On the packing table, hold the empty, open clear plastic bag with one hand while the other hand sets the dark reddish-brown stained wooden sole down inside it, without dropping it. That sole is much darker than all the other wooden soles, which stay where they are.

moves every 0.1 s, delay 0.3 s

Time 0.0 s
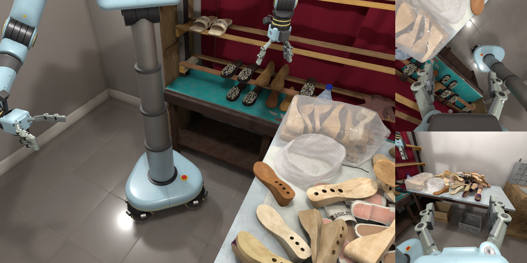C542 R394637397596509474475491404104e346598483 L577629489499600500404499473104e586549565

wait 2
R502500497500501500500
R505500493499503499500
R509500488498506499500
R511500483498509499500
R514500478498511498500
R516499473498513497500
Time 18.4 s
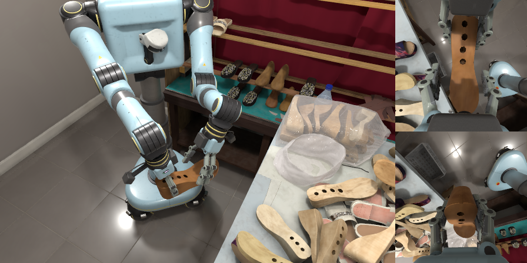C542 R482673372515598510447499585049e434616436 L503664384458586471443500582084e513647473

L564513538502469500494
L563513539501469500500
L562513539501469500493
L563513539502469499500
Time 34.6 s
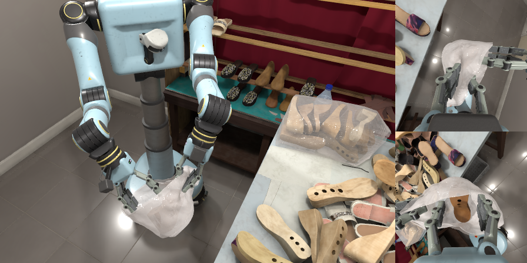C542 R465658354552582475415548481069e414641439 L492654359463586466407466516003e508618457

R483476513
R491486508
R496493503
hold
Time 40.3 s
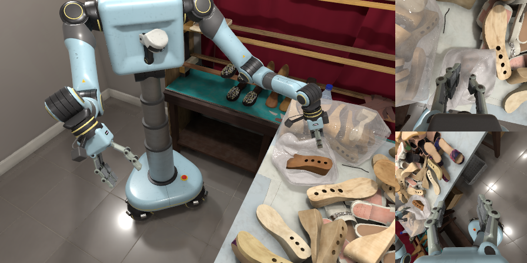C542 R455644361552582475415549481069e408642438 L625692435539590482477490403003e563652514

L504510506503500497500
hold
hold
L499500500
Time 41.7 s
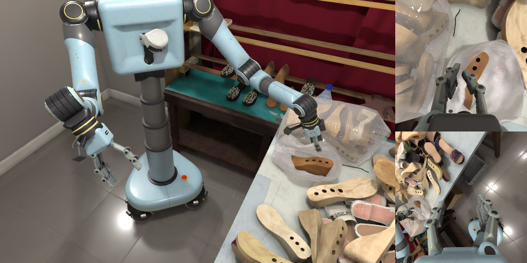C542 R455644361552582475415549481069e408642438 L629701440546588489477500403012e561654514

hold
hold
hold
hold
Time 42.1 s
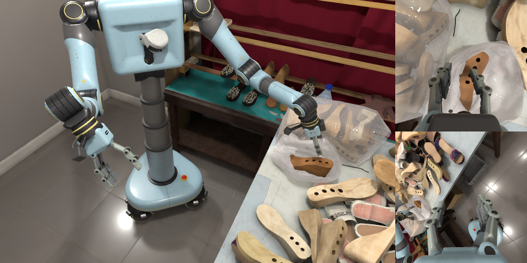C542 R455644361552582475415549481069e408642438 L629701440546588489477500403042e561654514

hold
L497493501
L493482502
L489472503
L486467504
L482466507500500500505
L477465509
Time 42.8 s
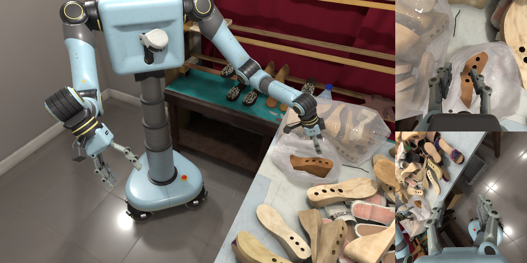C542 R455644361552582475415549481069e408642438 L627697440546588489477499403042e562654516

L470465514500500501512
L462463518
L462467519501499500507
L469474516
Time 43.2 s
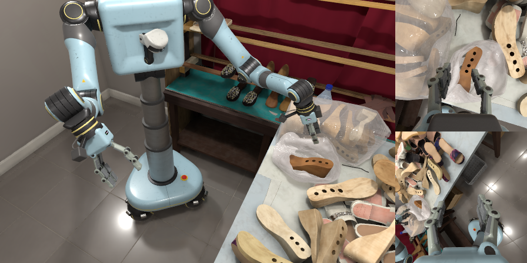C542 R455644361552582475415549481069e408642438 L619683443546588488476499403049e564654522

L481485510
L492493505
hold
L500499500500500501500
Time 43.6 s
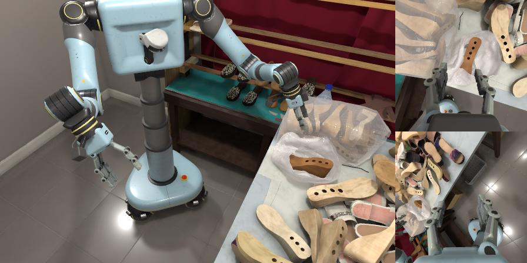C542 R455644361552582475415549481069e408642438 L605671450547588488477500403060e565654528

hold
hold
hold
hold
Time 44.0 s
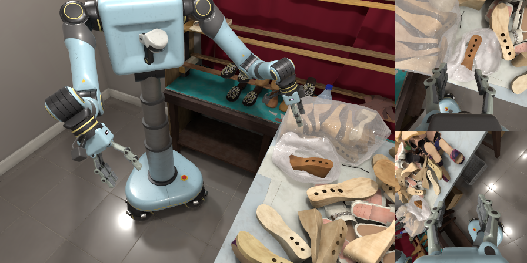C542 R455644361552582475415549481069e408642438 L604670451546588489477500403060e566654527

hold
hold
hold
hold
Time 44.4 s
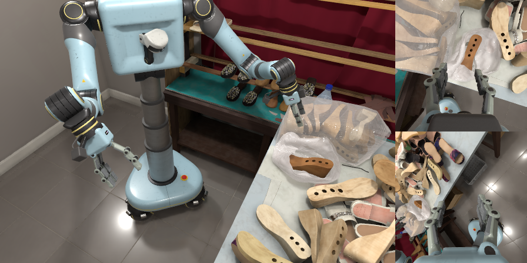C542 R455644361552582475415549481069e408642438 L604670450546588489477500403060e566654527

hold
hold
hold
hold
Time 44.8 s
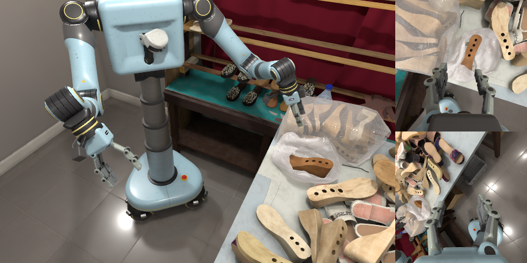C542 R455644361552582475415549481069e408642438 L604670451546588489477500403060e566654527

done
